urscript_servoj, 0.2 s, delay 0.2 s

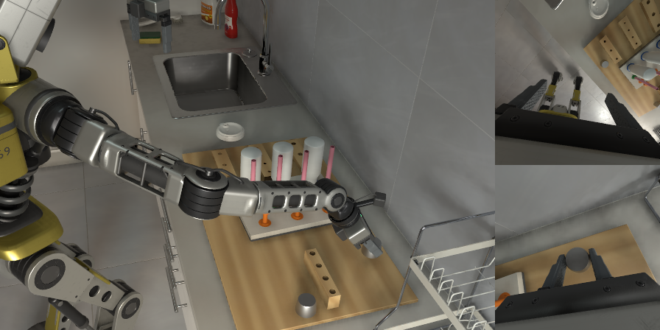R joints 50 79 -64 55 -102 38 22, 450 -735 69, 47 -40 -79, -64 -77 0, 43. L joints 134 0 -102 66 -46 98 -115, 401 -50 396, 0 0 -100, 0 -100 0, 110. Torso joints 384. Base. Camera -454 -1072 949, 63 51 -58, 64 -77 2
servoj([0.8728, 1.3819, -1.1252, 0.9590, -1.7758, 0.6667, 0.3848]) # right
rq_move(155) # right
servoj([2.3310, -0.0047, -1.7766, 1.1581, -0.7974, 1.7092, -2.0046]) # left
rq_move(0) # left
set_torso([0.384])
set_base([0.000, 0.000, 0.0000])

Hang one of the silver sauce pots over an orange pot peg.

servoj([0.9275, 1.4538, -1.0756, 1.1475, -1.7519, 0.7650, 0.2835]) # right
rq_move(163) # right
servoj([2.3306, -0.0053, -1.7767, 1.1569, -0.7976, 1.7093, -2.0052]) # left
set_base([0.000, 0.000, -0.0001])
